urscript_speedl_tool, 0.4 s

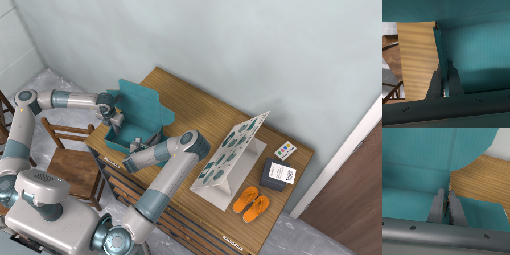R -168 1483 875, 33 49 81, 93 0 -38, 12. L -388 1525 929, 0 100 0, 93 0 -38, 9. Base. Camera 1544, 0 85 53, 100 0 0

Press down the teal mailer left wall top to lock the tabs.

speedl(in_tool([0.103, -0.040, -0.144, 0.02, -0.13, 0.01]), a=5) # right
rq_move(195) # right
speedl(in_tool([0.000, 0.001, 0.000, 0.00, 0.00, 0.00]), a=5) # left
rq_move(239) # left
set_base([0.000, 0.000, 0.000])
